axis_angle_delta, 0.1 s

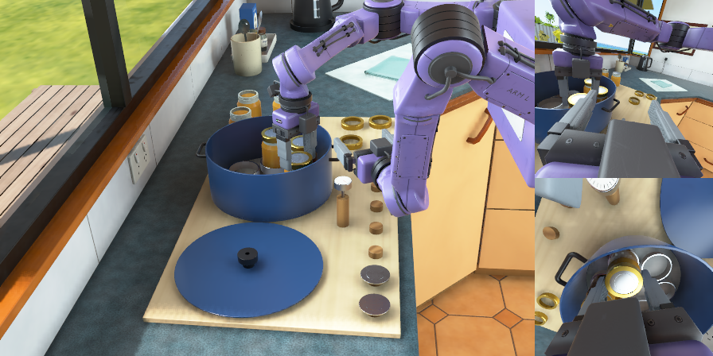R 545 -78 120, 0 0 -100, 71 71 0, 61. L 409 -22 186, 32 -95 0, -95 -32 0, 94. Base. Camera 481 1163 817, 9 -85 -51, -100 -7 -6

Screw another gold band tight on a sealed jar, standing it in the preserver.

right position: 0.0 0.0 -0.4; gripper: 5.1
left position: 0.0 0.0 0.0
base: 0.0 0.0 0.0
